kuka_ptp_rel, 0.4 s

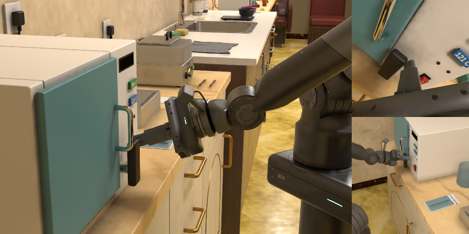R joints 100 -49 104 133 59 -16 134, 589 -2 112, 74 -58 -34, -18 -66 73, 0. Camera 1077 900 467, -52 -81 -29, -84 54 0

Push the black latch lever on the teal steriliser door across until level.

PTP_REL {A1 0.10, A2 -4.80, A3 -0.59, A4 -3.70, A5 4.22, A6 4.33, A7 -1.41}
